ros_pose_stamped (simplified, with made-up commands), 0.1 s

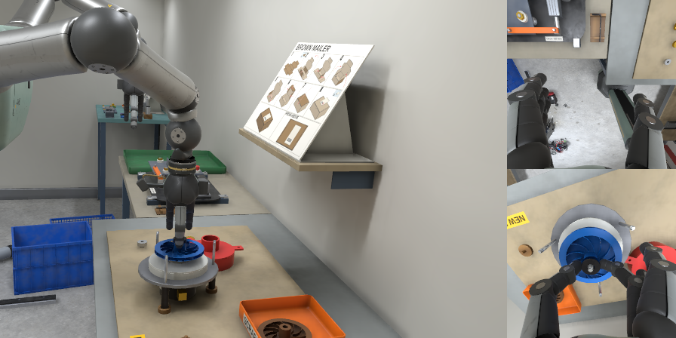R 493 -235 153, 0 -1 -100, 10 100 -1, 25, tips 0 -23 145, 23 78 145, 0 20 146, -23 80 145. L 398 392 312, 0 0 -100, 0 -100 0, 126, tips 0 76 145, 23 -74 147, 0 -74 147, -23 -74 147. Base. Camera 372 -1280 572, 25 94 -23, 97 -24 8
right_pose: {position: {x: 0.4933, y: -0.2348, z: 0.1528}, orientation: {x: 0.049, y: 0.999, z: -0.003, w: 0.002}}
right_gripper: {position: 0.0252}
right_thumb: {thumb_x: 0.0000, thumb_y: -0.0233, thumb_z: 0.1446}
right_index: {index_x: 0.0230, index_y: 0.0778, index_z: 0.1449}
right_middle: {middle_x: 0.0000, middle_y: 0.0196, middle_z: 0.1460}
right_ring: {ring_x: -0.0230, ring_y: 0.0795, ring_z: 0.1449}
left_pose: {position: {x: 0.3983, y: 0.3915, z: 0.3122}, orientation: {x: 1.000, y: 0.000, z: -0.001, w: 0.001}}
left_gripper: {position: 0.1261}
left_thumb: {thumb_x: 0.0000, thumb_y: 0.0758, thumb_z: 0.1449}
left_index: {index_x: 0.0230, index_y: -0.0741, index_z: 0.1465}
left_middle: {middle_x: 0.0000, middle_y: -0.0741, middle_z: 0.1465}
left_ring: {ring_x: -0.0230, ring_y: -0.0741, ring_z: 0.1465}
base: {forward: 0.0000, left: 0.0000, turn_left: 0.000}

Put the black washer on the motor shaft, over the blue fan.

right_pose: {position: {x: 0.4935, y: -0.2345, z: 0.1543}, orientation: {x: 0.049, y: 0.999, z: -0.002, w: 0.002}}
right_gripper: {position: 0.0277}
right_thumb: {thumb_x: 0.0000, thumb_y: -0.0240, thumb_z: 0.1447}
right_index: {index_x: 0.0230, index_y: 0.0779, index_z: 0.1448}
right_middle: {middle_x: 0.0000, middle_y: 0.0213, middle_z: 0.1462}
right_ring: {ring_x: -0.0230, ring_y: 0.0794, ring_z: 0.1450}
left_pose: {position: {x: 0.3985, y: 0.3915, z: 0.3123}, orientation: {x: 1.000, y: 0.000, z: 0.000, w: 0.001}}
base: {forward: 0.0000, left: 0.0001, turn_left: 0.000}
